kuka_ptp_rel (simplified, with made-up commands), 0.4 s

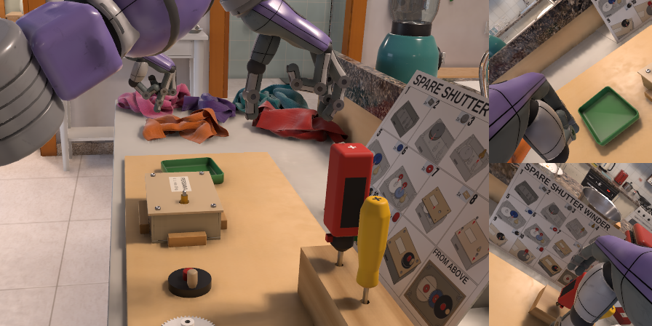R joints 122 48 -63 93 -113 89 -141, 609 -229 270, 0 1 -100, 100 0 0, 78, tips 15 0 124, 24 93 126, 7 93 126, -10 40 66. L joints 63 56 -12 131 53 -98 40, 474 268 150, 1 0 -100, -100 0 -1, 0, tips 21 -44 80, 17 -47 124, 6 -44 74, -10 -40 66. Torso joints 355. Base. Camera 414 -905 445, 19 92 -33, 98 -19 3

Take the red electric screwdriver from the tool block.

R: PTP_REL {A1 1.24, A2 -4.77, A3 -0.41, A4 -18.57, A5 -0.47, A6 -5.34, A7 -12.91}
L: PTP_REL {A1 -0.12, A2 0.09, A3 0.14, A4 0.11, A5 0.07, A6 0.03, A7 0.04}
